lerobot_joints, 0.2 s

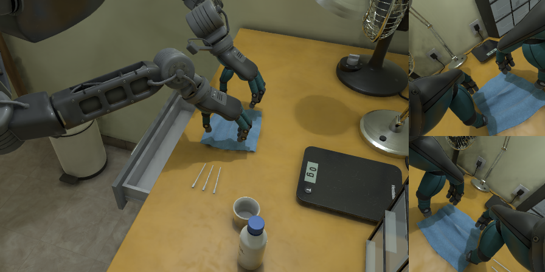R joints 66 40 -69 99 55 -63 36, 607 -102 949, -1 8 -100, 93 38 2, 62, tips 15 8 124, 21 85 125, 4 85 125, -13 85 122. L joints 56 19 -60 98 25 -90 66, 591 17 951, 3 -7 -100, -99 -10 -3, 62, tips 15 -8 124, 21 -85 125, 4 -85 125, -13 -86 121. Torso joints 331. Base. Camera 865 -679 1561, -34 62 -71, 88 48 0
{"right_j1.pos": 65.7, "right_j2.pos": 40.3, "right_j3.pos": -69.0, "right_j4.pos": 98.7, "right_j5.pos": 54.7, "right_j6.pos": -62.6, "right_j7.pos": 36.4, "right_grip.pos": 65, "right_thumb_x.pos": 15.2, "right_thumb_y.pos": 8.3, "right_thumb_z.pos": 124.2, "right_index_x.pos": 20.9, "right_index_y.pos": 85.3, "right_index_z.pos": 125.3, "right_middle_x.pos": 4.4, "right_middle_y.pos": 85.5, "right_middle_z.pos": 125.4, "right_ring_x.pos": -13.0, "right_ring_y.pos": 85.5, "right_ring_z.pos": 121.9, "left_j1.pos": 56.3, "left_j2.pos": 19.1, "left_j3.pos": -60.1, "left_j4.pos": 97.8, "left_j5.pos": 24.6, "left_j6.pos": -90.2, "left_j7.pos": 66.2, "left_grip.pos": 64, "left_thumb_x.pos": 15.4, "left_thumb_y.pos": -8.5, "left_thumb_z.pos": 124.2, "left_index_x.pos": 21.1, "left_index_y.pos": -85.2, "left_index_z.pos": 125.3, "left_middle_x.pos": 4.2, "left_middle_y.pos": -85.3, "left_middle_z.pos": 125.2, "left_ring_x.pos": -12.5, "left_ring_y.pos": -86.2, "left_ring_z.pos": 121.4, "t1.pos": 330.9, "forward.pos": 0.0, "left.pos": 0.0, "turn_left.pos": 0.0}

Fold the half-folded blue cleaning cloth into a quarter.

{"right_j1.pos": 63.9, "right_j2.pos": 41.7, "right_j3.pos": -69.4, "right_j4.pos": 100.9, "right_j5.pos": 53.3, "right_j6.pos": -61.9, "right_j7.pos": 37.7, "right_grip.pos": 65, "right_thumb_x.pos": 15.4, "right_thumb_y.pos": 7.6, "right_thumb_z.pos": 124.0, "right_index_x.pos": 20.9, "right_index_y.pos": 85.5, "right_index_z.pos": 125.3, "right_middle_x.pos": 4.4, "right_middle_y.pos": 85.2, "right_middle_z.pos": 125.4, "right_ring_x.pos": -13.0, "right_ring_y.pos": 85.7, "right_ring_z.pos": 121.9, "left_j1.pos": 54.8, "left_j2.pos": 19.4, "left_j3.pos": -60.7, "left_j4.pos": 98.2, "left_j5.pos": 23.9, "left_j6.pos": -89.8, "left_j7.pos": 66.8, "left_grip.pos": 64, "left_thumb_x.pos": 15.4, "left_thumb_y.pos": -8.3, "left_thumb_z.pos": 124.2, "left_index_x.pos": 21.2, "left_index_y.pos": -85.4, "left_index_z.pos": 125.3, "left_middle_x.pos": 4.3, "left_middle_y.pos": -84.9, "left_middle_z.pos": 125.2, "left_ring_x.pos": -12.5, "left_ring_y.pos": -86.2, "left_ring_z.pos": 121.4, "t1.pos": 330.9, "forward.pos": 0.0, "left.pos": 0.0, "turn_left.pos": 0.0}
